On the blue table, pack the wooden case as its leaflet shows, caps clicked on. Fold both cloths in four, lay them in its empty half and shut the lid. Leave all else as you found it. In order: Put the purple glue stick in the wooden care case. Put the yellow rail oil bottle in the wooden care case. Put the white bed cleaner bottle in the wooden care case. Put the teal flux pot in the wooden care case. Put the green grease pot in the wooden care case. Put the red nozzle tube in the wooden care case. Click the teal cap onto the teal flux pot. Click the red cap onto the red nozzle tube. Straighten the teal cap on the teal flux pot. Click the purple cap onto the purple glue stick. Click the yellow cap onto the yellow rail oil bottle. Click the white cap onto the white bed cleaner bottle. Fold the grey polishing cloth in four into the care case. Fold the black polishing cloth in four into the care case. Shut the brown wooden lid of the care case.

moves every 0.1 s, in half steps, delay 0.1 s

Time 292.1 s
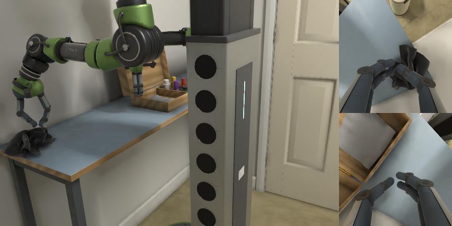C519 R459589568500600502521502402004t500488645i512510646m488510646e548523542 L387587481506600502404506472004t500511645i512490647m488490647e477525445

R454500444497454500500 L497514490
R454500444497454500500 L497514490
R454500444497454500500 L495514491
R450500445497454500500 L495514491500500503500
R447504445497454500500 L494514492
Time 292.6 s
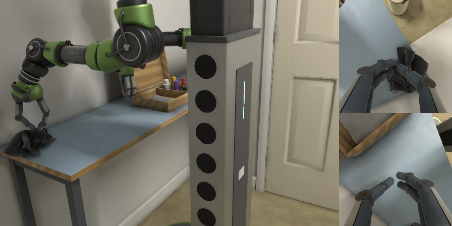C519 R450589557500600501550501413005t500488645i512510646m488510647e545524545 L386589480504600501404504472004t500511645i512490647m488490647e477524445

R441506444498454501500 L495518491
R436510443498454501500 L494520492500500503500
R433512443498454501500 L494522492
R430514443498454501500 L494522492500500503500
R430514446500456500500 L495524494
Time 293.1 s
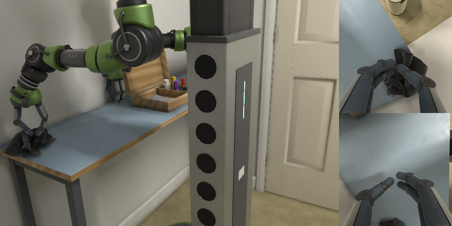C519 R438590546500600500573500432005t500488645i512510646m488510647e537525546 L385593478503600501404503472004t500511645i512490647m488490647e477525446

R430514446500456500500 L495524494500500503500
R430512446500456500500 L495524494
R429512444498454501500 L495522494500500503500
R429512444498454501500 L495522494
R430512446498454501500 L495522494500500503500
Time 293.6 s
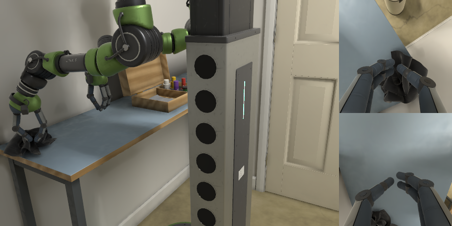C519 R424593536501600500590499457005t500488645i512510646m488510647e525526544 L383598477501600501404502472004t500511645i512490647m488490647e476525446

R435512449500458503500 L495522494
R442510454500462503500 L495520494
R455508462500470503500 L496516495498500501500
R466506473498478501500
L502506499
